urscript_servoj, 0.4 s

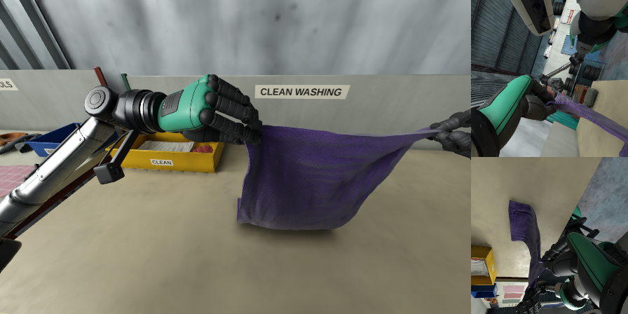R joints 110 83 -62 108 136 -102 159, 391 -252 1170, 26 91 -32, -34 -23 -91, 0, tips 14 41 124, 23 50 126, 3 50 126, -13 47 122, -28 49 110. L joints 60 51 -31 122 140 -51 -82, 385 7 1156, 25 -85 -46, 55 52 -65, 0, tips 14 -36 125, 19 -53 126, 4 -50 126, -12 -47 122, -28 -49 110. Torso joints 201. Base. Head 6 24. Camera 171 9 1267, 82 9 -56, 10 -100 -2
servoj([1.9156, 1.4532, -1.0829, 1.8923, 2.3746, -1.7867, 2.7705]) # right
rq_move(255) # right
set_thumb([0.014, 0.041, 0.124]) # right
set_index([0.023, 0.050, 0.126]) # right
set_middle([0.003, 0.050, 0.126]) # right
set_ring([-0.013, 0.047, 0.122]) # right
set_little([-0.028, 0.049, 0.110]) # right
servoj([1.0527, 0.8824, -0.5399, 2.1318, 2.4465, -0.8897, -1.4352]) # left
rq_move(254) # left
set_thumb([0.014, -0.036, 0.125]) # left
set_index([0.019, -0.053, 0.126]) # left
set_middle([0.004, -0.050, 0.126]) # left
set_ring([-0.012, -0.047, 0.122]) # left
set_little([-0.028, -0.049, 0.110]) # left
set_torso([0.201])
set_base([0.000, 0.000, 0.0000])
set_head([0.0978, 0.4214])

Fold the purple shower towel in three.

servoj([1.9009, 1.4762, -1.0875, 1.9154, 2.3836, -1.7840, 2.7504]) # right
set_thumb([0.017, 0.062, 0.116]) # right
set_index([0.020, 0.037, 0.120]) # right
set_middle([0.004, 0.045, 0.123]) # right
set_little([-0.027, 0.050, 0.110]) # right
servoj([1.0182, 0.9070, -0.5302, 2.1676, 2.4407, -0.8678, -1.4351]) # left
rq_move(255) # left
set_thumb([0.017, -0.060, 0.115]) # left
set_index([0.019, -0.038, 0.120]) # left
set_middle([0.004, -0.043, 0.122]) # left
set_base([0.000, 0.000, -0.0001])
